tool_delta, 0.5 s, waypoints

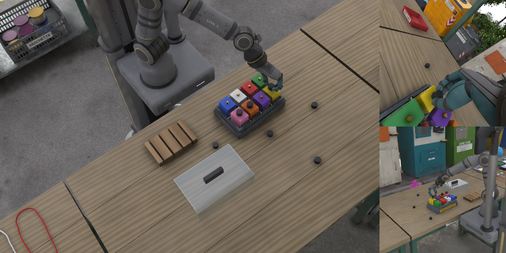R 164 1171 853, 0 100 0, 82 0 -57, 16, tips 13 23 104, 20 51 105, 5 52 105. Base. Camera 1285, -9 85 51, 99 10 0

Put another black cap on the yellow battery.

R500502513500500500485t500507499i499496499m501495498 B501500500
